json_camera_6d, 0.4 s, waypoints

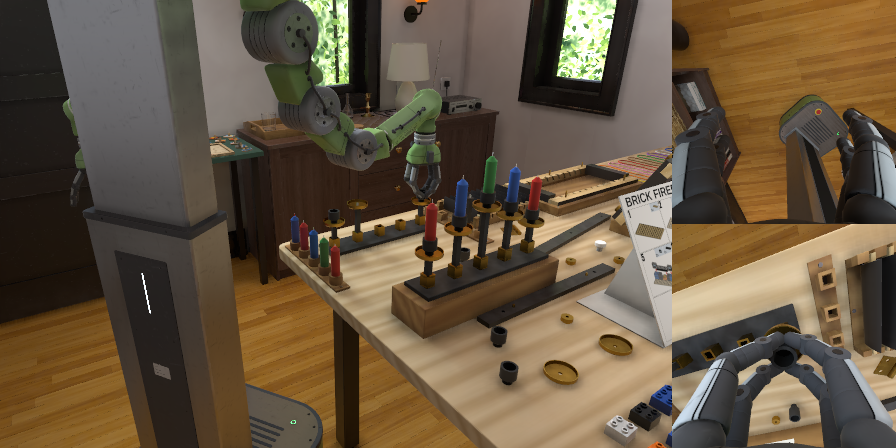R 254 -94 1432, 2 92 40, 97 -11 21, 0, tips 19 -6 145, 18 7 146, -18 7 145, -18 -6 146. L -680 -79 1405, 2 92 39, 94 -15 30, 126, tips 18 74 147, 18 -74 147, -18 -74 147, -18 74 147. Base. Camera 599, -2 -92 -40
{"right": {"position": [0.254, -0.094, 1.432], "rotation": [-0.238, -0.381, 0.893, 0.971, -0.110, 0.212], "gripper": 0.000, "thumb": [0.019, -0.006, 0.145], "index": [0.018, 0.007, 0.146], "middle": [-0.018, 0.007, 0.145], "ring": [-0.018, -0.006, 0.146]}, "left": {"position": [-0.680, -0.079, 1.405], "rotation": [-0.332, -0.366, 0.869, 0.943, -0.146, 0.299], "gripper": 0.126, "thumb": [0.018, 0.074, 0.147], "index": [0.018, -0.074, 0.147], "middle": [-0.018, -0.074, 0.147], "ring": [-0.018, 0.074, 0.147]}, "base": [0.000, 0.000, 0.000]}

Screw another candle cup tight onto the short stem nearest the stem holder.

{"right": {"position": [0.254, -0.095, 1.432], "rotation": [-0.239, -0.381, 0.893, 0.971, -0.110, 0.213], "gripper": 0.026, "thumb": [0.018, -0.021, 0.146], "index": [0.018, 0.022, 0.147], "middle": [-0.018, 0.021, 0.147], "ring": [-0.018, -0.021, 0.147]}, "left": {"position": [-0.680, -0.079, 1.405], "rotation": [-0.332, -0.366, 0.869, 0.943, -0.147, 0.298], "gripper": 0.126, "thumb": [0.018, 0.074, 0.147], "index": [0.018, -0.074, 0.147], "middle": [-0.018, -0.074, 0.147], "ring": [-0.018, 0.074, 0.147]}, "base": [0.000, 0.001, 0.000]}
